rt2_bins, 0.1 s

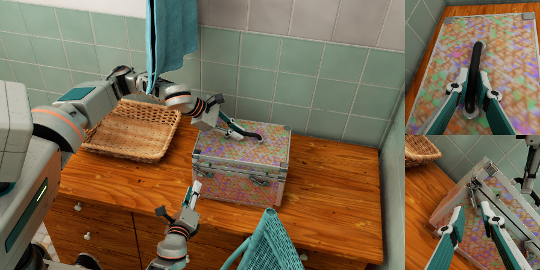R 530 326 153, 0 100 -8, 54 7 84, 27. L 638 521 252, 72 25 -65, 2 -94 -33, 14. Camera 762 -562 1275, -16 71 -69, 97 23 0

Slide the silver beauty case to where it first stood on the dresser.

0 128 114 131 124 141 122 205 138 137 128 128 128 127 254
